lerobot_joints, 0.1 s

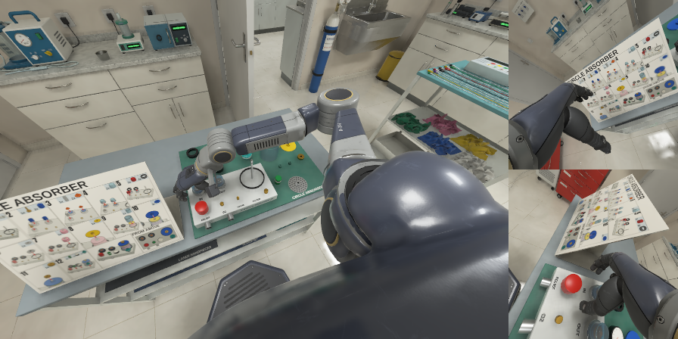R joints 36 84 -101 106 76 -44 6, 422 -5 117, 2 -1 -100, 39 92 0, 67, tips 15 6 124, 24 89 125, 6 88 125, -10 40 66, -21 39 60. L joints -91 -66 146 124 83 -114 16, 319 371 309, 0 0 -100, -100 0 0, 96, tips 15 12 123, 21 -106 124, 4 -106 125, -13 -107 122, -28 -104 102. Torso joints 558. Base. Head -30 54. Camera 95 -36 630, 51 -30 -81, -50 -86 0
{"right_j1.pos": 35.9, "right_j2.pos": 83.9, "right_j3.pos": -101.4, "right_j4.pos": 105.8, "right_j5.pos": 76.1, "right_j6.pos": -44.1, "right_j7.pos": 5.9, "right_grip.pos": 70, "right_thumb_x.pos": 15.2, "right_thumb_y.pos": 6.0, "right_thumb_z.pos": 124.0, "right_index_x.pos": 23.8, "right_index_y.pos": 88.5, "right_index_z.pos": 125.4, "right_middle_x.pos": 6.0, "right_middle_y.pos": 88.2, "right_middle_z.pos": 125.2, "right_ring_x.pos": -9.8, "right_ring_y.pos": 40.0, "right_ring_z.pos": 66.5, "right_little_x.pos": -21.5, "right_little_y.pos": 38.8, "right_little_z.pos": 59.6, "left_j1.pos": -90.6, "left_j2.pos": -66.5, "left_j3.pos": 145.7, "left_j4.pos": 124.3, "left_j5.pos": 82.6, "left_j6.pos": -113.7, "left_j7.pos": 15.9, "left_grip.pos": 100, "left_thumb_x.pos": 15.0, "left_thumb_y.pos": 12.0, "left_thumb_z.pos": 123.1, "left_index_x.pos": 21.1, "left_index_y.pos": -105.7, "left_index_z.pos": 124.2, "left_middle_x.pos": 4.0, "left_middle_y.pos": -106.2, "left_middle_z.pos": 125.3, "left_ring_x.pos": -12.5, "left_ring_y.pos": -106.9, "left_ring_z.pos": 121.5, "left_little_x.pos": -28.1, "left_little_y.pos": -104.4, "left_little_z.pos": 102.2, "t1.pos": 558.3, "forward.pos": 0.0, "left.pos": 0.0, "turn_left.pos": 0.0, "pan.pos": -30.3, "tilt.pos": 53.9}

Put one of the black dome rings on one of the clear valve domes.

{"right_j1.pos": 33.8, "right_j2.pos": 82.2, "right_j3.pos": -97.5, "right_j4.pos": 92.0, "right_j5.pos": 93.4, "right_j6.pos": -47.2, "right_j7.pos": -23.8, "right_grip.pos": 71, "right_thumb_x.pos": 15.3, "right_thumb_y.pos": 5.9, "right_thumb_z.pos": 124.0, "right_index_x.pos": 23.7, "right_index_y.pos": 89.1, "right_index_z.pos": 125.3, "right_middle_x.pos": 5.9, "right_middle_y.pos": 88.8, "right_middle_z.pos": 125.2, "right_ring_x.pos": -9.8, "right_ring_y.pos": 40.0, "right_ring_z.pos": 66.5, "right_little_x.pos": -21.3, "right_little_y.pos": 38.8, "right_little_z.pos": 59.7, "left_j1.pos": -90.7, "left_j2.pos": -66.5, "left_j3.pos": 145.7, "left_j4.pos": 124.2, "left_j5.pos": 82.6, "left_j6.pos": -113.7, "left_j7.pos": 15.9, "left_grip.pos": 100, "left_thumb_x.pos": 15.0, "left_thumb_y.pos": 12.0, "left_thumb_z.pos": 123.1, "left_index_x.pos": 21.1, "left_index_y.pos": -105.7, "left_index_z.pos": 124.2, "left_middle_x.pos": 4.0, "left_middle_y.pos": -106.2, "left_middle_z.pos": 125.3, "left_ring_x.pos": -12.5, "left_ring_y.pos": -106.9, "left_ring_z.pos": 121.5, "left_little_x.pos": -28.1, "left_little_y.pos": -104.4, "left_little_z.pos": 102.2, "t1.pos": 558.2, "forward.pos": -0.1, "left.pos": -0.1, "turn_left.pos": 0.0, "pan.pos": -30.2, "tilt.pos": 53.9}
